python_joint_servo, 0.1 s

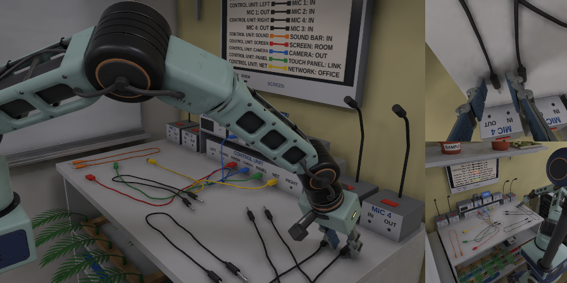R joints 63 66 41 80 -23 21 -37, 647 -343 845, 57 6 -82, -12 99 0, 36. Torso joints 368. Base. Camera -4 -707 1309, 59 74 -32, 78 -62 0
arm.servo_j([1.096, 1.143, 0.710, 1.395, -0.399, 0.362, -0.646])
arm.gripper.move(0.036)
torso.move(0.368)
base.move(0.000, 0.000, 0.000)

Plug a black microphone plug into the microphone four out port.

arm.servo_j([1.094, 1.145, 0.707, 1.394, -0.400, 0.360, -0.645])
